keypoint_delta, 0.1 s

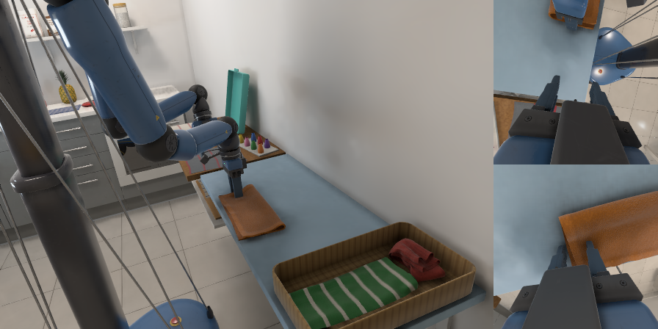R -93 524 980, 3 99 -10, 31 -11 -95, 40. L -181 429 1136, 14 91 -40, -94 0 -34, 60. Base. Camera 540, -4 40 92, 99 11 0

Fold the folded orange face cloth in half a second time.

R500506500504499485494503515 L500500500 B500500500
